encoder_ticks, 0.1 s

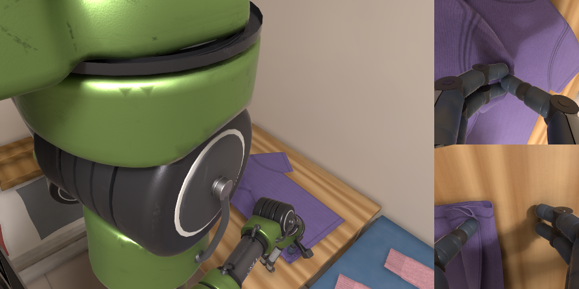R joints -15 -6 96 -16 -52 -156, 483 -141 21, 0 0 -100, -100 8 0, 64, tips 0 -41 145, 12 40 147, -12 40 147. L joints -12 -1 90 -34 -29 -142, 600 157 63, 42 4 -91, 90 8 42, 0, tips 0 3 139, 12 -7 143, -12 -6 144. Torso joints 716. Base. Camera -9 -394 819, 53 57 -63, 76 -65 5
1882,1980,3142,1871,1452,274,64,0,-41,145,12,40,147,-12,40,147,1909,2031,3074,1662,1719,430,0,0,3,139,12,-7,143,-12,-6,144,716,0,0,2048

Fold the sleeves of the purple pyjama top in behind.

1882,1981,3140,1872,1451,274,64,0,-41,146,12,40,147,-12,41,147,1902,2014,3084,1596,1748,495,0,0,-15,128,12,11,134,-12,11,134,716,0,0,2048
